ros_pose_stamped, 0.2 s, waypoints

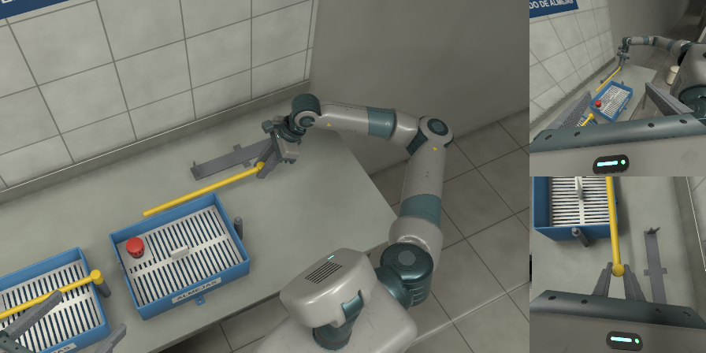R 587 -230 145, 18 41 -90, 92 -39 0, 25. L 318 346 508, 40 -80 -44, -89 -46 4, 128. Base. Camera -115 301 1454, 43 -34 -84, -59 -81 2
right_pose: {position: {x: 0.5867, y: -0.2300, z: 0.1446}, orientation: {x: -0.811, y: -0.538, z: -0.192, w: 0.125}}
right_gripper: {position: 0.0254}
left_pose: {position: {x: 0.3179, y: 0.3458, z: 0.5080}, orientation: {x: 0.731, y: -0.433, z: 0.443, w: 0.287}}
left_gripper: {position: 0.1280}
base: {forward: 0.0000, left: 0.0000, turn_left: 0.000}

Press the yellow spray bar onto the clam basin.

right_pose: {position: {x: 0.5495, y: -0.1657, z: 0.1607}, orientation: {x: -0.810, y: -0.539, z: -0.193, w: 0.129}}
right_gripper: {position: 0.0013}
left_pose: {position: {x: 0.3179, y: 0.3460, z: 0.5080}, orientation: {x: 0.731, y: -0.433, z: 0.444, w: 0.286}}
base: {forward: 0.0002, left: -0.0001, turn_left: 0.000}
